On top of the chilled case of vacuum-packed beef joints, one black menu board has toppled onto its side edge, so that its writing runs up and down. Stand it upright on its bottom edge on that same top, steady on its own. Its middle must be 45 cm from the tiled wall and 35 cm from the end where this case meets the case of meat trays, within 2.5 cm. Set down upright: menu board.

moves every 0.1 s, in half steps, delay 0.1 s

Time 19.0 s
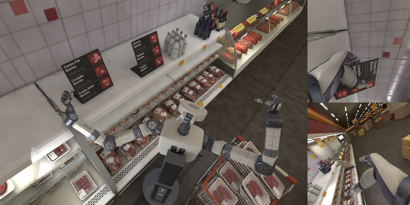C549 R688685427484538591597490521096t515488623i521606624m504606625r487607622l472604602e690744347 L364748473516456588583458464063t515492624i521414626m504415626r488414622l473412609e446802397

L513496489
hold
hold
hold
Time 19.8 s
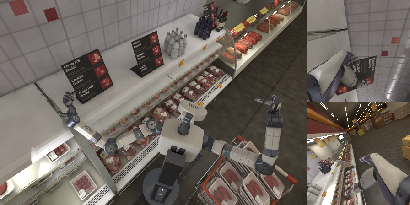C549 R687685427484538591597490522096t515488623i521606624m504606625r487607622l472604602e690744347 L367747470517456588583458464063t515492624i521414626m504415626r488414622l473412609e446803396

hold
hold
hold
hold
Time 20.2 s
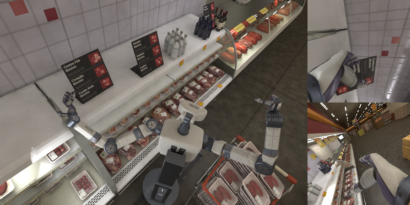C549 R687685427484538591597490522096t515488623i521606624m504606625r487607622l472604602e690744347 L367747471517456588583458464063t515492624i521414626m504415626r488414622l473412609e446803396

hold
hold
hold
hold
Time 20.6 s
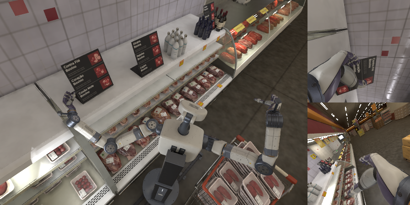C549 R687685427484538591597490522096t515488623i521606624m504606625r487607622l472604602e690744347 L367747471517456588583458464063t515492624i521414626m504415626r488414622l473412609e446803396

done
